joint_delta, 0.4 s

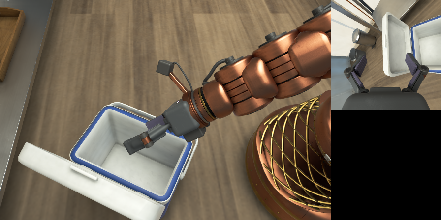R joints -9 9 -6 25 -25 1 -94, 741 126 653, 79 6 -61, -39 -72 -58, 96. Torso joints 163. Camera 732 374 1112, -9 -56 -82, -100 8 5

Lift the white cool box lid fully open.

done
